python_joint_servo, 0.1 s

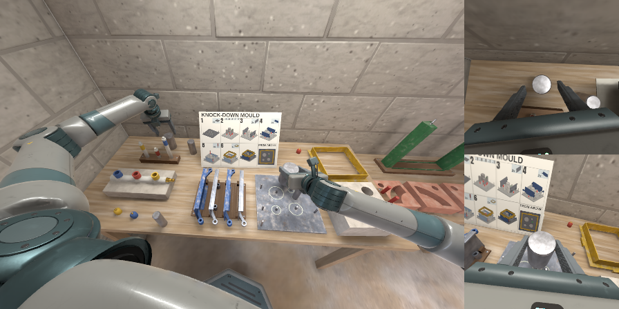R joints 60 38 -86 126 11 -69 -108, 625 -53 940, 75 33 -58, 41 -91 0, 70. L joints 56 68 -56 81 64 -75 -139, 654 644 927, 30 17 -94, 49 -87 -1, 83. Torso joints 755. Base. Head 21 46. Camera 131 31 1481, 65 25 -72, 36 -93 0
right.servo_j([1.050, 0.657, -1.502, 2.203, 0.194, -1.213, -1.885])
right.gripper.move(0.070)
left.servo_j([0.976, 1.182, -0.978, 1.422, 1.121, -1.303, -2.426])
left.gripper.move(0.083)
torso.move(0.755)
base.move(0.000, 0.000, 0.000)
head.move(0.372, 0.801)

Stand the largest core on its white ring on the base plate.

right.servo_j([1.005, 0.639, -1.539, 2.287, 0.128, -1.251, -1.887])
right.gripper.move(0.059)
